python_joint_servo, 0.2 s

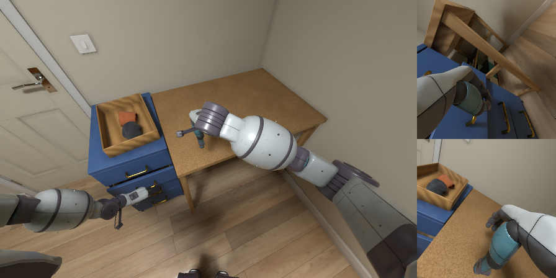R joints 62 26 -64 120 20 -87 54, 603 76 963, 9 3 -100, 94 32 10, 99, tips 21 -2 153, 30 117 155, 5 117 155. L joints 59 62 -114 87 -84 -26 127, 453 403 539, 34 10 -93, -61 78 -14, 0, tips 21 -51 153, 30 -65 154, 6 -64 153. Torso joints 524. Base. Head 3 52. Camera 156 4 1492, 62 4 -78, 6 -100 0
right.servo_j([1.085, 0.454, -1.116, 2.096, 0.353, -1.515, 0.946])
right.gripper.move(0.099)
right.move_thumb(0.021, -0.002, 0.153)
right.move_index(0.030, 0.117, 0.155)
right.move_middle(0.005, 0.117, 0.155)
left.servo_j([1.021, 1.087, -1.987, 1.522, -1.473, -0.450, 2.225])
left.gripper.move(0.000)
left.move_thumb(0.021, -0.051, 0.153)
left.move_index(0.030, -0.065, 0.154)
left.move_middle(0.006, -0.064, 0.153)
torso.move(0.524)
base.move(0.000, 0.000, 0.000)
head.move(0.060, 0.901)

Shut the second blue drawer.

right.servo_j([1.085, 0.453, -1.117, 2.094, 0.353, -1.514, 0.945])
right.move_middle(0.005, 0.118, 0.155)
left.servo_j([1.028, 1.084, -1.984, 1.504, -1.485, -0.440, 2.255])
left.move_thumb(0.022, -0.053, 0.152)
left.move_index(0.030, -0.063, 0.154)
left.move_middle(0.006, -0.063, 0.153)
